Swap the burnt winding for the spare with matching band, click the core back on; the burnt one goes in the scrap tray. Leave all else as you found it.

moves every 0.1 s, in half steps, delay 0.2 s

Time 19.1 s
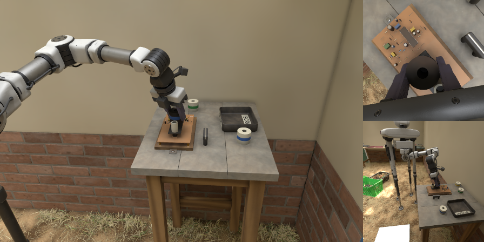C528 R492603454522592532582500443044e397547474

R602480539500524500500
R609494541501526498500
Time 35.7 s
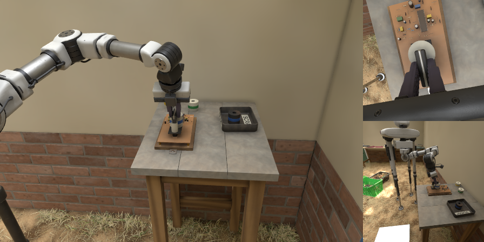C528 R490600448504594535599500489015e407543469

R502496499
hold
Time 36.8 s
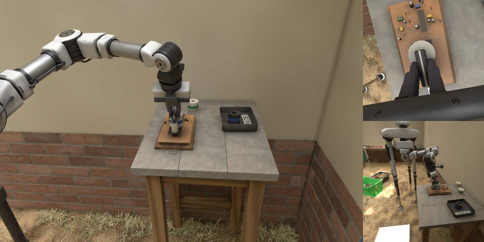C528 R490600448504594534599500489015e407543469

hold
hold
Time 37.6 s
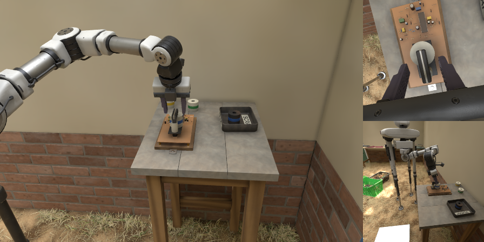C528 R490594448504594534599500489058e407541469

R448420477
R440432471
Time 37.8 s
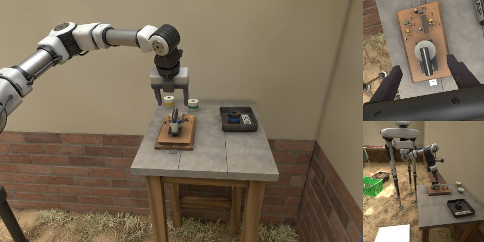C528 R488586447504594534599500489076e405538468

R443448472
R457466479
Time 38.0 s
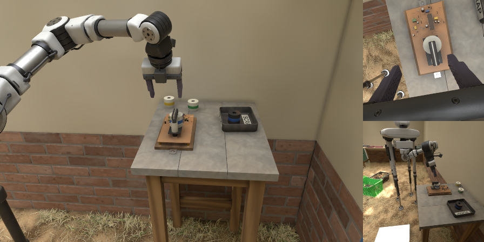C528 R482578444504594534599500489080e402533468

R474480486
R488492495
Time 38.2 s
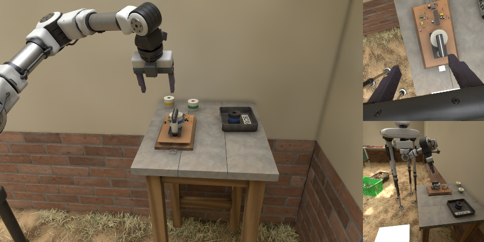C528 R477573441504594534599500489080e398530468

hold
hold
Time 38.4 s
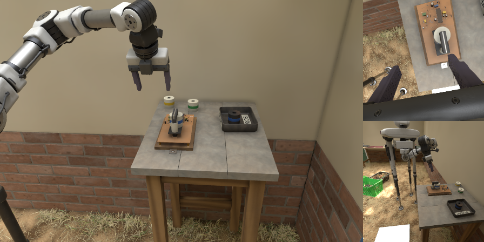C528 R475572440504594534599500489080e396528468

R500500500
hold
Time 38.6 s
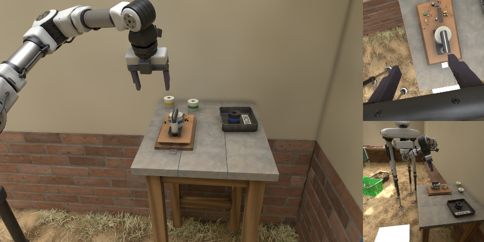C528 R474572440504594534599500489080e395528468

hold
hold
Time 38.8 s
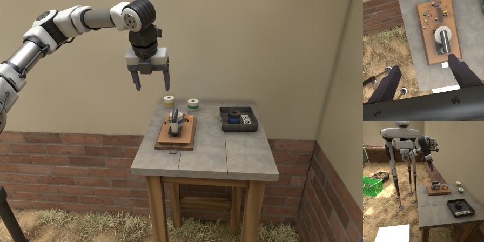C528 R474572440503594533599500489080e395528468

hold
hold
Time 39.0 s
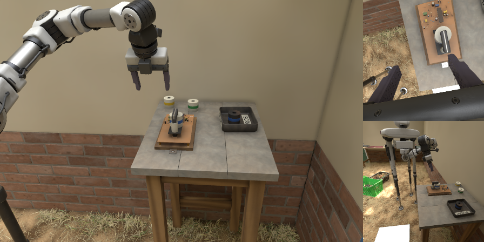C528 R474572440503594534599500489080e395528468

hold
hold
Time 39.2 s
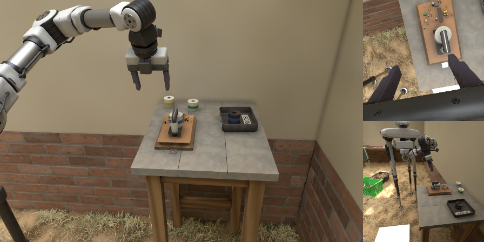C528 R474572440503594534599500489080e395528468

done
